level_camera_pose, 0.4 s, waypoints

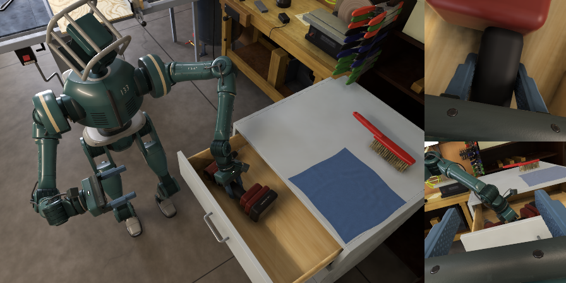R -266 797 493, 90 -7 44, 44 1 -90, 92. L 82 1077 619, 30 89 -35, -71 -4 -71, 44. Camera 2012, -1 78 63, 100 1 0
R433699373590493544544501410092 L521769405530589465429496429044

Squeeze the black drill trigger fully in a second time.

R433699373590493544544500410092 L520772405532589468429500429034
